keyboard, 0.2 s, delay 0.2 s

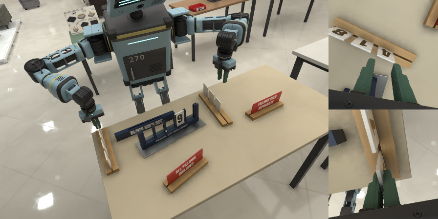R -442 730 718, 0 100 0, -91 0 -42, 4. L 232 598 858, 0 100 0, 50 0 -86, 28. Base. Camera 811, -8 67 74, 99 12 0

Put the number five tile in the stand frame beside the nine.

R> d4 r41 q1 x4 L> d4 f8 w3
